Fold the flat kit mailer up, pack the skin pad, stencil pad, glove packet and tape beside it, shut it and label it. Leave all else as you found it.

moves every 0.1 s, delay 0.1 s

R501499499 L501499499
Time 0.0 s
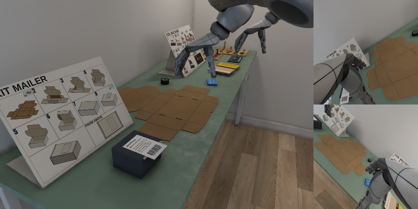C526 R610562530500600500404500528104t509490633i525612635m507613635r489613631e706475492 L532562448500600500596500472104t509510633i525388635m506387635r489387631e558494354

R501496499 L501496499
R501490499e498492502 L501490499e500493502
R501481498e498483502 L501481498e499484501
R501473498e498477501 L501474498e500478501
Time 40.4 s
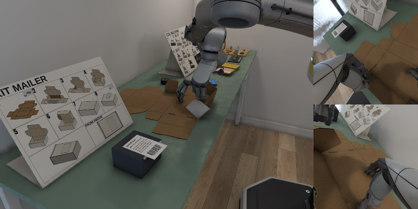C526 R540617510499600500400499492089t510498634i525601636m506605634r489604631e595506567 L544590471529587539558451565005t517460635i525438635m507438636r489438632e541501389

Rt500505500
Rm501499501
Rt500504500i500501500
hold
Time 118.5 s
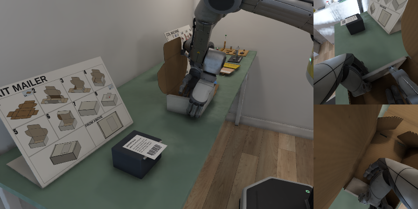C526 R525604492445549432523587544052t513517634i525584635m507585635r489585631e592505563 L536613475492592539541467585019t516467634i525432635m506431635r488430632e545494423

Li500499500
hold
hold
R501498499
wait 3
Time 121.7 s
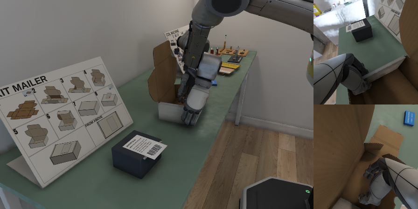C526 R523604489458569442527571565052t513517634i525584635m507585635r489585631e586501550 L527613456489593536536471588006t516463634i524442635m507440635r488440631e542494408

Lt500485495
Lt500487496i499507498r500501500
R502508504499499501500 Lt500494498i500503499m500502499
R503519508498498501500 Lt500501500i500500499m500499500r500499500
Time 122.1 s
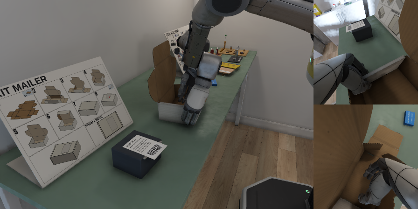C526 R523604489457569442527571565052t513517634i525584635m507585635r489585631e586501550 L527613457489593535536471589006t516463634i524441635m507440635r488440631e542494408

R504522508498499501500 Li500499500
R502517505 L501498500t500499500i499500500
R502508501 L500485500500500499500t500499500
L499467502500501497500i500500499m500500499r500499500
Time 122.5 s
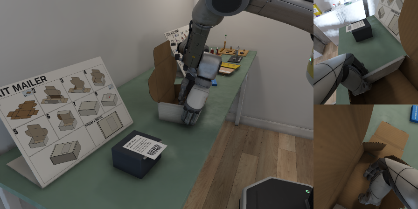C526 R524611492457568440525573564049t513517634i525584635m506580634r489585631e586506552 L527612457489593535536471589011t516466635i524439635m507438636r488438631e542494407

R501504498m500507501 L494455504498510494500t500502499i500497499m500496499r500496500
Rm500508501 L490453505494523492500t499506499i500490499m500490499r500490500
Rr500501501 L489464507491534496500t498510499i500486499m500487499r500488500
Rm500510502 L491480507491541502500t498511500i501485500m500488500r500488500e507486498
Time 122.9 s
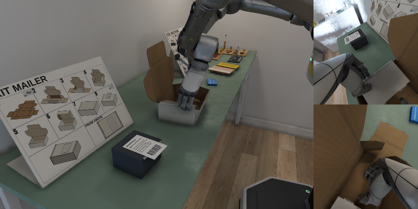C526 R524612492458568441525572565049t513517634i525584635m507579634r489584631e586506552 L525595458503595531551472581023t515470634i524432635m507430635r488431631e546485400

Rm499511502r500502501 L494492507493545507500t498510500i501489501m500490501r500489500e506489501
Rm499512502 L496496506494545509500t498509500i500492501m500491501r500490500e505491498
Rm499513502 L496498506494545510500t498510500i500492500m500491500r500490500e503493496
Rm499513502 L496499506494546510500t498510500i500490500m500490500r500490500e503494495
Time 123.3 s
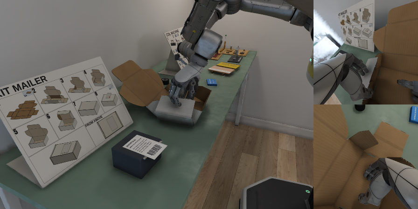C526 R524611491458568441525572565049t513517634i525584635m507580634r489584632e586506552 L523592460510598518588483544048t513482634i525418635m507418636r488418631e548480399

Rm499514502r500502500 L497499506494546510500t498511500i500489500m500490500r500489500
Rm499514502r500502500 L498500506495544510500i500492500m500492500
Rm499515502 L499505505496537508500
Rr500502500 L499512503497527506500t500501500
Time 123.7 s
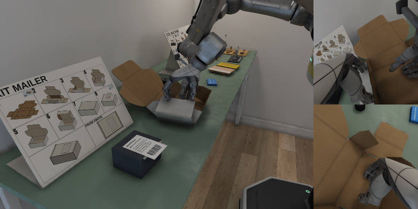C526 R524611491458568441525572565050t513517634i525584635m507581635r489585632e586506552 L520591462502600504597499476075t511496634i525404635m507405635r488404631e550477396

Rm499515501 L500512502498514503500t500499500
Rm499516501
L501503500500501499500
Rm499516501 L501502499500500499500
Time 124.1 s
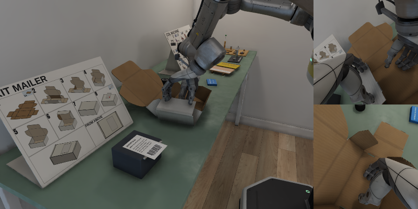C526 R524611491458568441525572565050t513517634i525584635m506582635r489586632e586506552 L520594463498600501591503458075t511495634i525403635m507404635r488404631e549479395

Rm499517501
R502503500i500501500r500502500 L501502500
R501487498500500500500t499496500i500504500m499521500r500505500 Li500501501
R500465496503499499500t500499500i500501500m499519501r500501500
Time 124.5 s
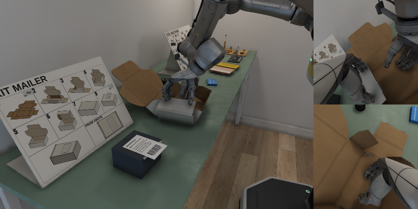C526 R524611491458568441525572565052t513517634i525585635m506584635r489587631e586506552 L520594463498600502590503457075t511495634i525403635m507404635r488404631e549479394

R503446499512499496500t499497500i500503500m500512499r500502500e503458481
R508439504521499492500t499496500i500504500m501494499r500502500e503448467
R514453513524490492500t499493500i500508500m501493499r500506500
R517474524521478494500t499492500i500508500m500496500r500507500 Li499500500
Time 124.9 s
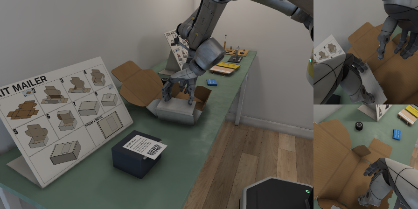C526 R526591493464582455528556578066t512512634i525590635m506598635r489591632e588491545 L520594463498600502590503457075t511495634i525403636m507404635r488404631e549479394

R518493534517469495500
R518501539515466495500 L501501502i499499500m500501500r500501500
R519504539515464496500 L501492505500495498500t501496500i500502500m500505500r500505500
R520504537515464496500e512490513 L501481509500488497500t501493500i500505499m500508500r500508500e502494506
